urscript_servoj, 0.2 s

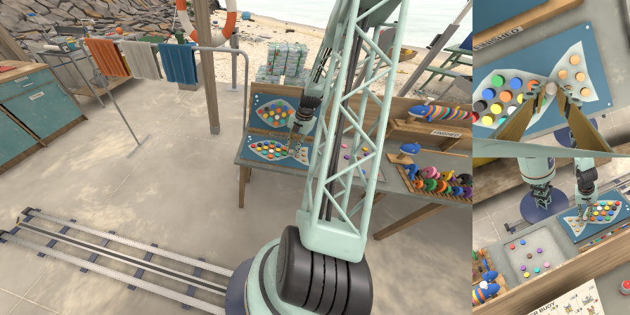R joints 43 44 113 0 23 27, 547 -485 51, 0 0 -100, -95 -32 0, 29. Torso joints 163. Base. Camera 50 173 772, 60 -32 -73, -46 -89 0
servoj([0.7551, 0.7729, 1.9706, 0.0083, 0.4010, 0.4779])
rq_move(213)
set_torso([0.163])
set_base([0.000, 0.000, 0.0000])

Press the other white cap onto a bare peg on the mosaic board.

servoj([0.7550, 0.7861, 1.9714, 0.0091, 0.3866, 0.4772])
rq_move(254)
set_base([0.000, 0.000, -0.0001])
